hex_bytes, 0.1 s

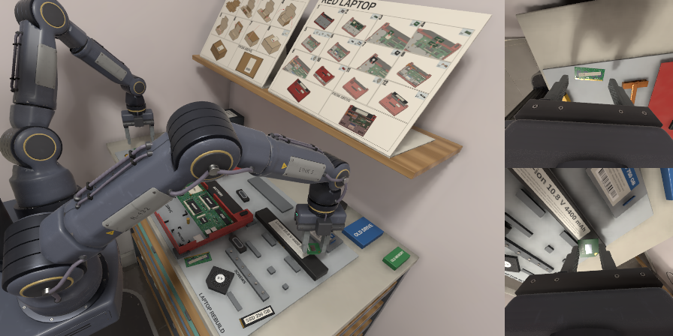R 211 543 476, 6 99 -9, 100 -5 5, 37. L -397 568 995, 0 100 0, 92 0 40, 77. Base. Camera 620, 5 55 83, 100 -10 0

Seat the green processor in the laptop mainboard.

8298D58368318487FFAD98008008008008008004CD800800800
